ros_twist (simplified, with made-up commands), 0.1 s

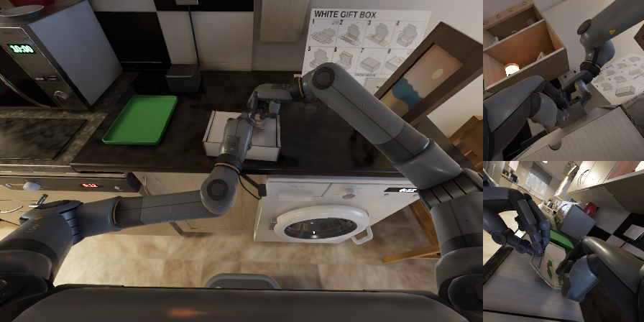R 578 -32 77, 2 40 -91, 32 86 39, 0, tips 24 44 81, 24 48 124, 6 43 75, -13 40 67. L 508 -20 98, 85 -26 -46, -47 4 -88, 0, tips 16 -42 122, 24 -53 125, 6 -53 123, -14 -43 57. Base. Head 1 52. Camera 123 1 439, 61 1 -79, 1 -100 0

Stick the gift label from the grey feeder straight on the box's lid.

right_twist: {linear: {x: 0.000, y: 0.000, z: 0.000}, angular: {x: 0.00, y: 0.00, z: 0.00}}
right_gripper: {position: 0.000}
right_thumb: {thumb_x: 0.000, thumb_y: 0.000, thumb_z: 0.000}
right_index: {index_x: 0.000, index_y: -0.015, index_z: -0.005}
right_middle: {middle_x: 0.000, middle_y: 0.000, middle_z: 0.000}
right_ring: {ring_x: 0.000, ring_y: 0.000, ring_z: 0.000}
left_twist: {linear: {x: -0.005, y: 0.000, z: 0.013}, angular: {x: 0.00, y: 0.00, z: 0.00}}
left_gripper: {position: 0.000}
left_thumb: {thumb_x: -0.005, thumb_y: 0.043, thumb_z: 0.011}
left_index: {index_x: 0.000, index_y: -0.032, index_z: 0.006}
left_middle: {middle_x: 0.000, middle_y: -0.021, middle_z: 0.006}
left_ring: {ring_x: 0.000, ring_y: 0.000, ring_z: 0.000}
cmd_vel: {linear: {x: 0.000, y: 0.000}, angular: {z: 0.00}}
head: {pan: 0.00, tilt: 0.00}
